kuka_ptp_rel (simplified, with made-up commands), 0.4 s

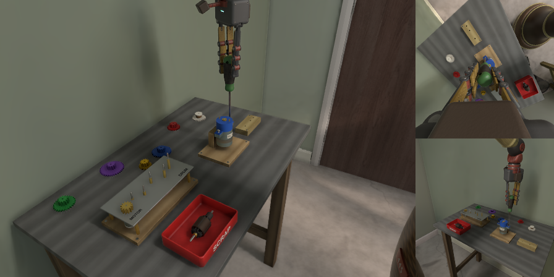R joints 32 29 23 69 0 60 104, 618 -364 260, 0 1 -100, -69 73 0, 32. Torso joints 260. Camera 440 419 550, 26 -80 -55, -96 -29 -3

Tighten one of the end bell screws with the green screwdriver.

PTP_REL {A1 -0.05, A2 -0.39, A3 0.16, A4 0.46, A5 0.05, A6 -0.29, A7 24.89}
GRIP(0.3)
